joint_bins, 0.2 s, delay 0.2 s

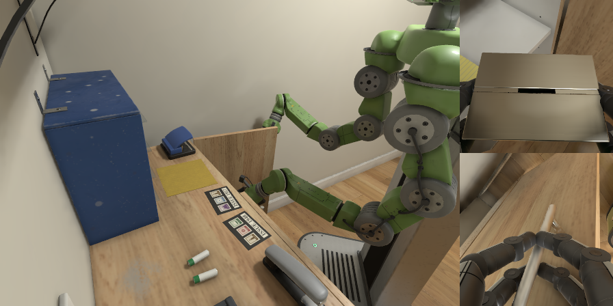R joints 35 -12 51 73 159 147 -84, 473 -299 667, 27 51 -81, -95 1 -31, 0, tips 18 -7 146, 18 6 146, -18 7 146, -18 -6 145. L joints -25 -26 38 85 3 -64 128, 528 43 574, 69 -10 -72, -15 -99 0, 94, tips 18 55 147, 18 -55 147, -18 -55 147, -18 55 147. Torso joints 477. Camera 354 802 1279, 22 -83 -51, -97 -26 2

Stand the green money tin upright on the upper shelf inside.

128 128 128 128 128 128 128 0 128 128 128 128 128 128 128 128 128 128 128 128 131 134 127 122 128 129 127 160 128 128 128 128 128 128 128 128 128 128 128 128 128
